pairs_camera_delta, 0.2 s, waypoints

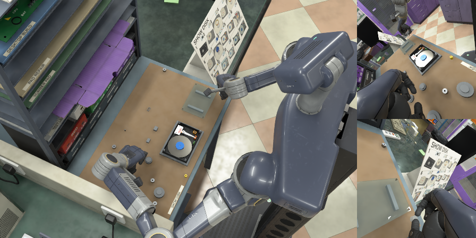R 178 -108 1706, 1 47 88, -19 -86 47, 1, tips 18 34 107, 19 56 108, 7 44 65, -10 41 58, -22 41 53. L -149 174 1470, -2 49 87, -58 71 -41, 10, tips 17 -29 106, 18 -65 107, 6 -43 74, -10 -40 66, -21 -39 60. Base. Camera 2359, 3 -48 -88

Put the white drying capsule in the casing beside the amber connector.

R: position x=-25 y=+20 z=-28 rotation rx=+1.0 ry=-2.7 rz=-8.6 grip=-1 thumb thumb_x=+1 thumb_y=+3 thumb_z=-2 index index_x=+1 index_y=-4 index_z=-1 middle middle_x=+0 middle_y=+0 middle_z=+1 ring ring_x=+0 ring_y=+0 ring_z=+0 little little_x=+0 little_y=+0 little_z=+0 | L: position x=+0 y=+0 z=+0 thumb thumb_x=+0 thumb_y=+0 thumb_z=+0 index index_x=+0 index_y=+0 index_z=+0 middle middle_x=+0 middle_y=+0 middle_z=+0 ring ring_x=+0 ring_y=+0 ring_z=+0 little little_x=+1 little_y=+0 little_z=-1 | base forward=+0 left=+0 turn_left=+0.0
